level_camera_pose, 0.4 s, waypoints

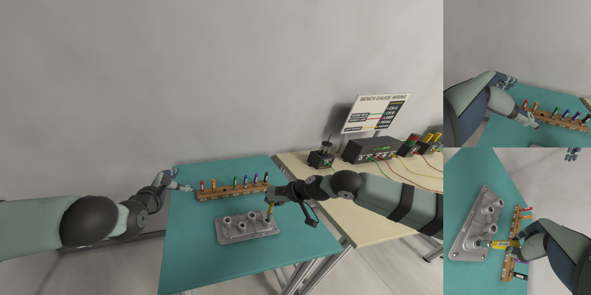R 195 481 373, 12 94 33, -94 0 34, 4, tips 13 28 104, 13 51 105, 6 37 53, -9 35 47. L -122 331 345, 65 49 58, 65 4 -76, 81, tips 13 10 103, 18 -89 104, 3 -89 105, -11 -90 102. Base. Camera 644, 0 52 85, 100 0 0
R549620343512594533406500534004t500500500i500500500m500500500r500500500 L470583336565549558565504424081t500500500i500500500m500500500r500500500 B500500500

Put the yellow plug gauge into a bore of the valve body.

R549621343512594533406500534000t501515494i503486495r500500501 L470583336565549559565505424081
